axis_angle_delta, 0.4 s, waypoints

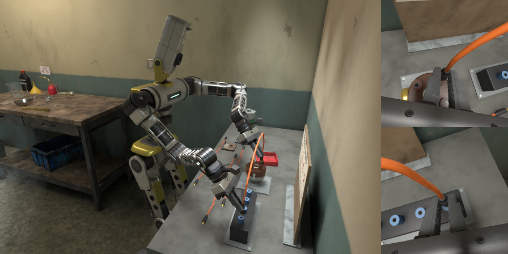R 606 -307 142, 63 6 -77, 10 -100 0, 13. L 567 34 180, 66 -17 -73, -25 -97 0, 13. Base. Camera 830 -972 717, -50 78 -37, 84 54 -1

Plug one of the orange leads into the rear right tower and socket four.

right position: 0.0 0.1 -1.1; gripper: 0.0
left position: 0.1 0.2 -1.4; gripper: 0.0
